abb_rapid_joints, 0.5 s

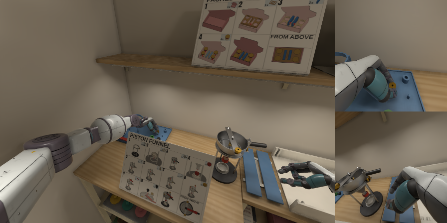R joints 58 100 -80 119 17 1 125, 517 -446 175, 27 71 -65, 93 -36 0, 10, tips 21 37 153, 23 80 154, 8 54 93. L joints 77 33 -85 54 102 -26 20, 927 177 28, 2 -58 -82, -100 -4 0, 10, tips 23 -34 154, 24 -76 155, 9 -55 85. Torso joints 553. Base. Camera 137 9 696, 85 9 -52, 10 -99 0
T_ROB_R: MoveAbsJ [57.5,99.6,-80.2,119.2,16.8,0.9,124.8], vmax, fine, tool0;
T_ROB_R: g_MoveTo 9.9;
T_ROB_R: Set_thumb [21.0,36.7,153.2];
T_ROB_R: Set_index [23.2,79.7,154.5];
T_ROB_R: Set_middle [8.1,54.4,92.8];
T_ROB_L: MoveAbsJ [76.7,32.7,-84.5,53.6,101.7,-25.8,19.5], vmax, fine, tool0;
T_ROB_L: g_MoveTo 10.5;
T_ROB_L: Set_thumb [22.5,-34.4,153.6];
T_ROB_L: Set_index [24.0,-75.8,154.9];
T_ROB_L: Set_middle [8.9,-54.8,85.1];
Set_torso [552.9];
Set_base [0.0,0.0,0.0];

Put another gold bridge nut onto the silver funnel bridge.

T_ROB_R: g_MoveTo 10.1;
T_ROB_R: Set_thumb [21.0,36.4,153.2];
T_ROB_R: Set_index [23.0,79.5,154.4];
T_ROB_R: Set_middle [8.0,54.5,93.0];
T_ROB_L: MoveAbsJ [79.5,34.1,-87.4,56.4,100.9,-25.4,23.3], vmax, fine, tool0;
T_ROB_L: g_MoveTo 0.0;
T_ROB_L: Set_thumb [22.8,-41.3,152.3];
T_ROB_L: Set_index [24.6,-71.1,153.6];
T_ROB_L: Set_middle [8.9,-54.9,84.2];
